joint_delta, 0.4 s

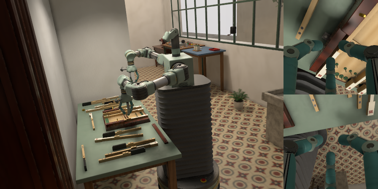R joints 111 69 -98 126 -116 116 -40, 370 -331 221, 0 0 -100, -53 -85 0, 32, tips 0 -24 147, 20 12 147, -21 12 146. L joints 85 38 -87 115 -133 114 23, 447 158 118, 3 2 -100, 96 -29 2, 32, tips 0 24 146, 21 -12 146, -21 -12 147. Torso joints 350. Base. Camera 395 1760 771, -4 -95 -31, -99 8 -12

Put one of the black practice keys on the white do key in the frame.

R500500500500500500500501t500500500i500500500m500500500 L456532562456458560808501t500499500i500500500m500500500 B500500500
